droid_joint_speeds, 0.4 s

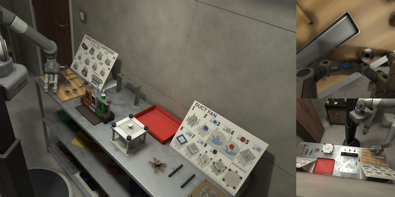R joints -38 77 -47 100 66 53 102, 582 9 19, 0 0 -100, -98 -20 0, 18, tips 0 -22 158, 30 110 168, 0 19 160, -30 100 174. Torso joints 937. Base. Camera -779 -708 978, 82 2 -57, 11 -99 13

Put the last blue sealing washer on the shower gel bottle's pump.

[-0.04, -0.11, -0.06, 0.07, -0.10, 0.05, 0.02, 0.98, 0.000, 0.000, 0.000, 0.000, -0.018, 0.009, 0.000, 0.000, 0.000, 0.000, 0.000, 0.000, 0.000, 0.000, 0.000, 0.000]
